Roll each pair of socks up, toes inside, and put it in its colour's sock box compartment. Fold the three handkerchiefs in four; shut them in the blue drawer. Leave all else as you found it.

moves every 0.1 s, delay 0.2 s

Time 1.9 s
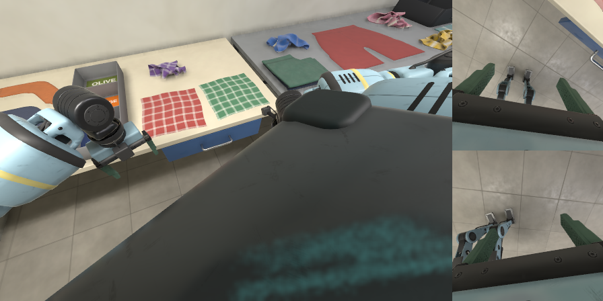C557 R541629328500600501577500564110e614549320 L434610308500600499577500564110e399561239 E459557

hold
E509497
E532490
E566480
E599470
E625462
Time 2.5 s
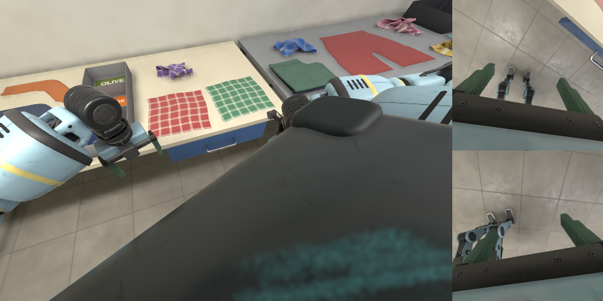C555 R552630322500600501583500555110e623549307 L443611314500600499584500555110e401562249 E465555

E637458
E635459
E618464
E589472
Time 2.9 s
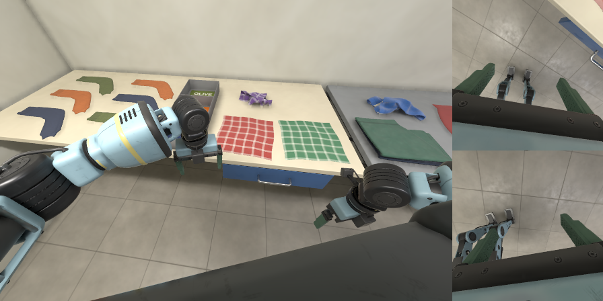C547 R588633285500600501599500511110e645552239 L488614328500600499599500511110e421565290 E493547

E553483
hold
hold
hold
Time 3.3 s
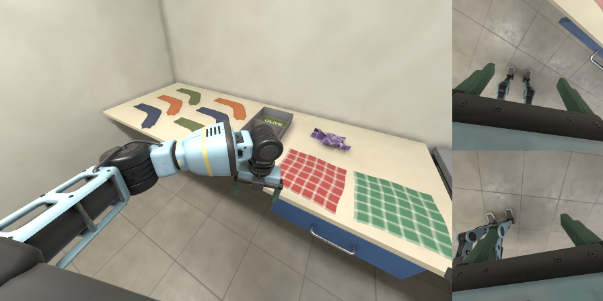C540 R603635247500600501596500473110e638555183 L526617324500600499596500473110e449568313 E514540

hold
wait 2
R501497501500502500500e499505497 L490499499500502500500
R502492502500505500494e498508493 L479497497500505500494
R502488503500508500500e497510494 L466495496500508500500
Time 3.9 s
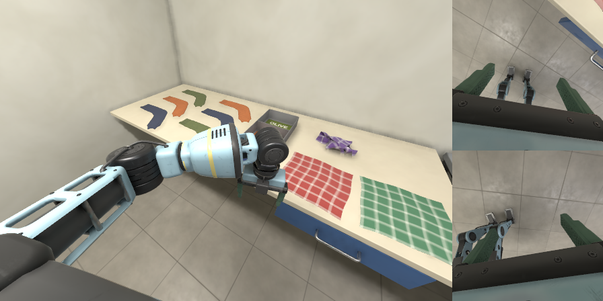C540 R603635246500600501596500473110e638555182 L527617324499600499596500472110e450568314 E515540

R502484504500511500494e498506496 L457493495500511500496
R503483505500512500500e499504497 L452493495500512500500
R504483504500511500496e499501499 L453492494500512500496
R504484504499511500500e500501501 L453493494500511500500
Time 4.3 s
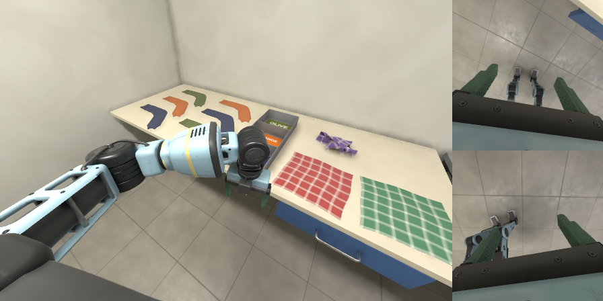C540 R604629248500600501591500460100e637559179 L510614322500600500591500459100e431567315 E515540

R504484505499512500496e501500502 L452493494500511500496
R504483505500512500500e501497501 L452493495499512501500
R503483504500512500496e501496501 L453493495499512501496
R503483504500511500500e501495503 L453492495500511500500
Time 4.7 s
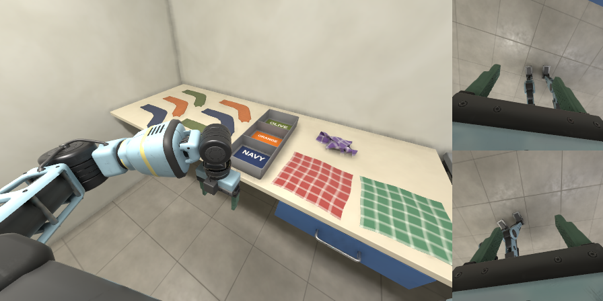C540 R605623249500600500584500446092e637559179 L492612320500600500584500446092e415566313 E515540

R504483506500511499496e502495505 L453493494500511500496
R503483505500511500500e501494506 L452494494500511501500
R503483505500512500496e502493503 L453493495500511501496
R504483504500512500500 L453492495500512500500
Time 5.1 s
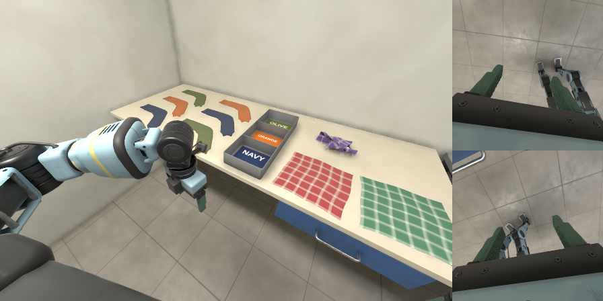C540 R607615252500600500573500431084e637557181 L470608318500600500572500431084e391561304 E515540

R504484505499511500496 L453493494499512500496
R503483505499511500500 L452493494500511501500
R503483505500512500496 L452493495500511501496
R503484504500512500500 L453493495500512500500
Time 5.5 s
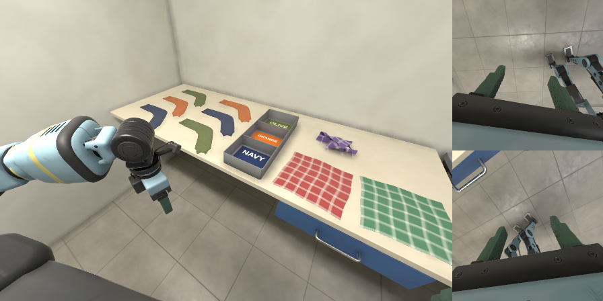C540 R608608253500600500561500421076e638554182 L452605316500600500561500421076e378558294 E515540

R504483505500511500496 L452492494500512500496
R504483505500511500500 L452493494500511501500
R503484505500511500500 L454493495500511501500
R503487504500509500500 L462494496500509500500
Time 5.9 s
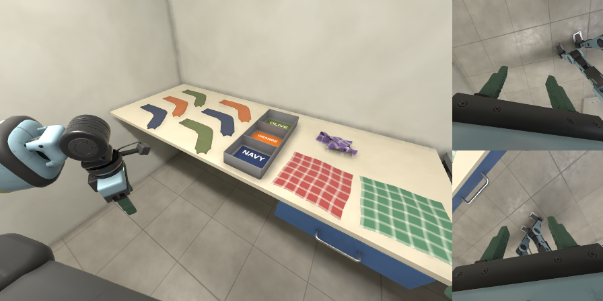C540 R610600256500600500545500411068e639548184 L428602314500600500545500410068e361550272 E515540

R502491503500507500500 L473496497500507500500
R501495501 L486498499
R501498501500501500497 L496499500500501500497
L500500500
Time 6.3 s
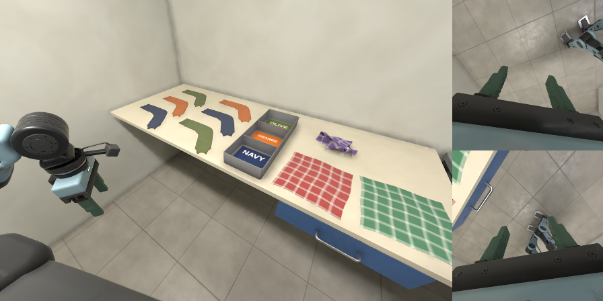C540 R611595257500600500533500406068e639545185 L414600312500600500533500406068e356546261 E515540

hold
hold
hold
hold
B501502499
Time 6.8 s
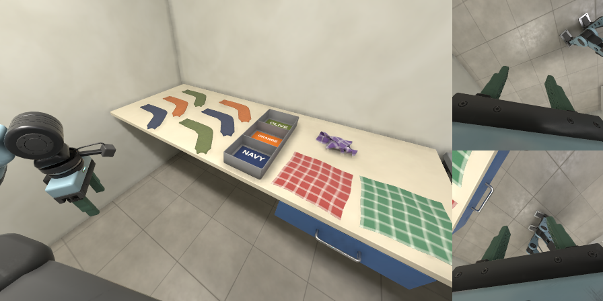C540 R611595257500600500533500406065e639545185 L414600312500600500533500406065e356546260 E515540

B502504499
R499500500 B503506499
B504508498
B505510497
B506513496
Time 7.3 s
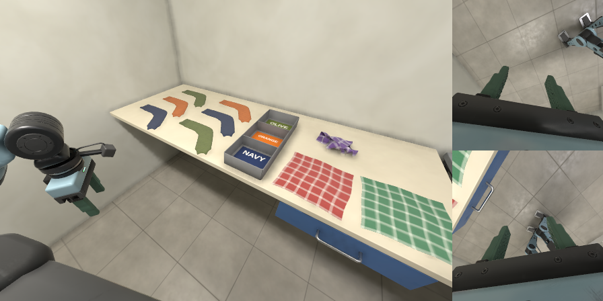C540 R611595257500600500533500406065e638545185 L414600312500600500533500406065e356546261 E515540

B507515496
B508516496
B509518495
B509520494
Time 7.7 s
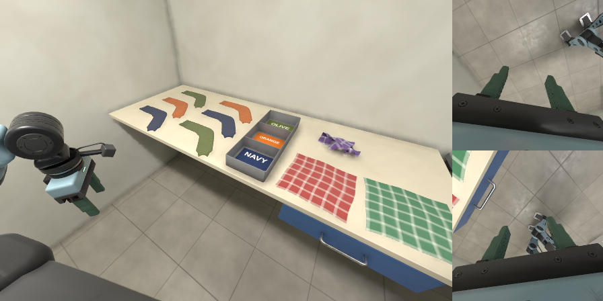C540 R611595257500600500533500406065e638546186 L414600312500600500533500406065e355546261 E515540

B510522494
B511523494
B512525493
B513527493
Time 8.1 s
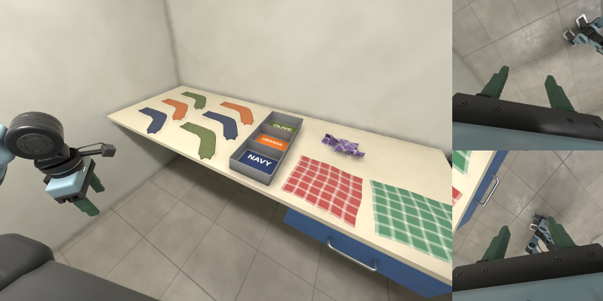C540 R611595257500600500533500406065e638546186 L414600312500600500533500406065e355546262 E515540

B514528493
B515530492
B515531491
B516532491
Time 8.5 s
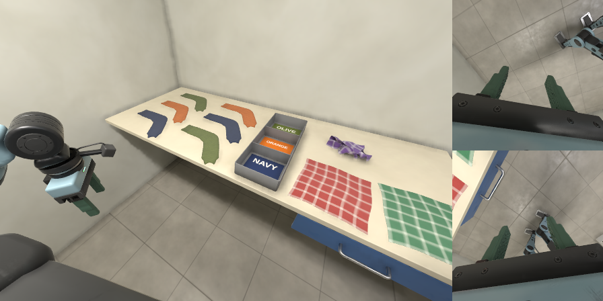C540 R611595257500600500533500406065e637546186 L414600312500600500533500406065e355546262 E515540

B517533491
B517535490
B517536490
B518537490
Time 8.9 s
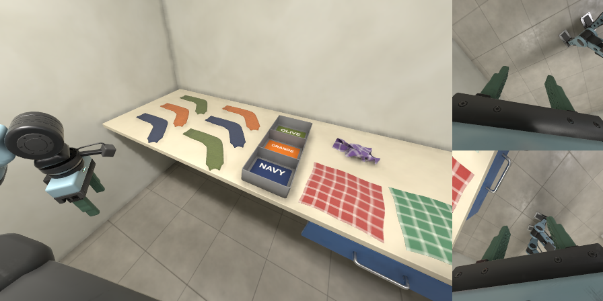C540 R611595257500600500533500406065e637546186 L414600312500600500533500406065e355546262 E515540

B519538490
B519539490
B519539489
B519539489
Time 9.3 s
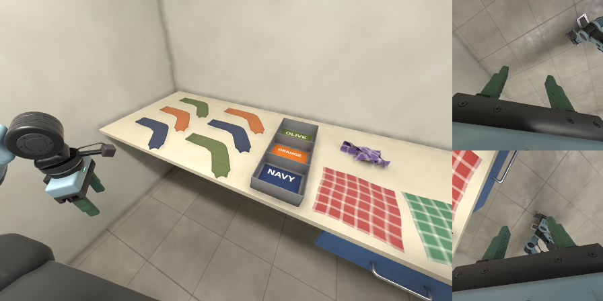C540 R611595257500600500533500406065e639546185 L414600312500600500533500406065e356546260 E515540

B520540489
B520541489
B520541489
B520541489
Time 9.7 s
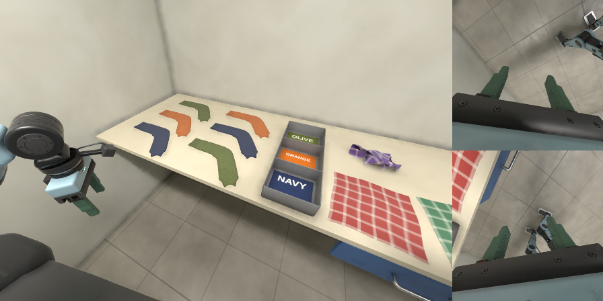C540 R611595257500600500533500406065e637546186 L414600312500600500533500406065e354546263 E515540

B520541489
B520541489
B520540489
B520540489
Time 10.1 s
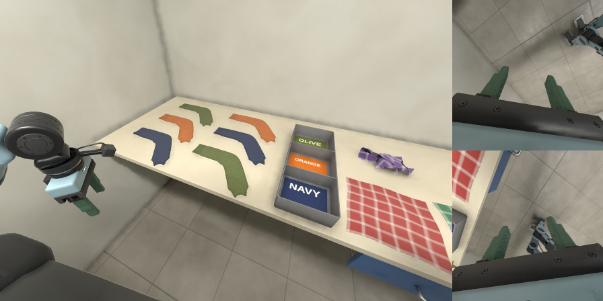C540 R611595257500600500533500406065e637546186 L414600312500600500533500406065e354546263 E515540

B519540489
B519539489
B519539489
B519538489
